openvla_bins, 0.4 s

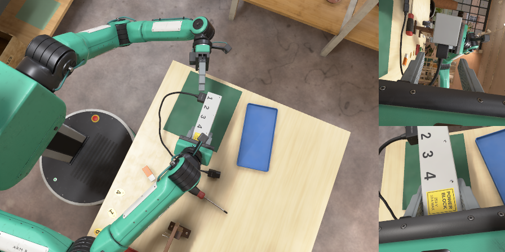R 39 25 982, 26 -51 82, 94 33 -9, 50. L 43 -143 1017, -2 97 -22, -2 -22 -97, 57. Camera 1120, -1 -22 -98

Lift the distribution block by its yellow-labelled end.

128 129 128 128 129 130 91 129 129 128 128 128 128 133
